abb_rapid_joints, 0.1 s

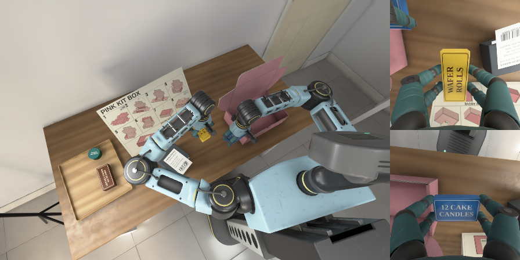R joints 89 7 -82 107 91 -98 -10, 323 57 140, 0 0 -100, -35 94 0, 77, tips 19 -44 131, 19 50 131, -19 49 132, -19 -44 131. L joints 78 61 -65 125 93 -105 -6, 385 211 161, 0 0 -100, -34 94 0, 39, tips 19 27 131, 19 -28 131, -19 -27 131, -19 27 131. Torso joints 634. Base. Camera 66 328 898, 40 -12 -91, -25 -97 1
T_ROB_R: MoveAbsJ [88.8,7.1,-82.1,107.4,91.0,-97.9,-10.2], vmax, fine, tool0;
T_ROB_R: g_MoveTo 77.4;
T_ROB_R: Set_thumb [18.6,-43.6,131.0];
T_ROB_R: Set_index [18.6,50.0,131.4];
T_ROB_R: Set_middle [-18.6,49.4,131.6];
T_ROB_R: Set_ring [-18.6,-44.4,131.2];
T_ROB_L: MoveAbsJ [77.8,60.7,-64.9,125.2,93.2,-105.2,-6.4], vmax, fine, tool0;
T_ROB_L: g_MoveTo 38.6;
T_ROB_L: Set_thumb [18.5,27.1,131.4];
T_ROB_L: Set_index [18.6,-27.6,130.8];
T_ROB_L: Set_middle [-18.6,-27.5,130.9];
T_ROB_L: Set_ring [-18.6,27.2,131.0];
Set_torso [633.6];
Set_base [0.0,0.0,0.0];

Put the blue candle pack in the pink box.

T_ROB_R: MoveAbsJ [88.8,6.9,-82.2,107.0,91.0,-97.9,-10.4], vmax, fine, tool0;
T_ROB_R: g_MoveTo 62.7;
T_ROB_R: Set_thumb [18.5,-35.3,130.8];
T_ROB_R: Set_index [18.6,35.6,132.1];
T_ROB_R: Set_middle [-18.6,35.2,132.2];
T_ROB_R: Set_ring [-18.6,-32.1,130.9];
T_ROB_L: MoveAbsJ [77.8,60.9,-64.9,125.1,93.1,-105.1,-6.7], vmax, fine, tool0;
T_ROB_L: g_MoveTo 23.8;
T_ROB_L: Set_thumb [18.5,20.1,130.3];
T_ROB_L: Set_index [18.6,-15.4,128.1];
T_ROB_L: Set_middle [-18.6,-15.5,128.3];
T_ROB_L: Set_ring [-18.6,15.2,128.3];
Set_base [-9.9,-30.3,-2.8];
